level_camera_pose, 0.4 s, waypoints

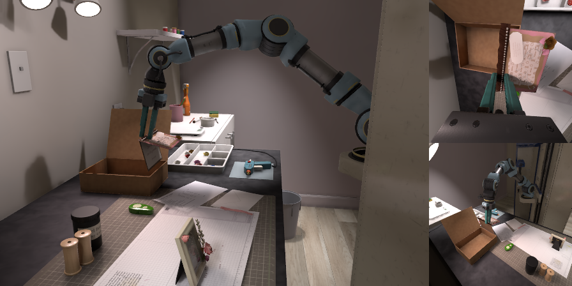R -218 240 1030, -22 97 3, 96 22 -17, 16. Camera 1192, 0 25 97, 100 0 0
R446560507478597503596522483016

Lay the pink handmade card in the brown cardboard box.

R440574510482598502597518483012
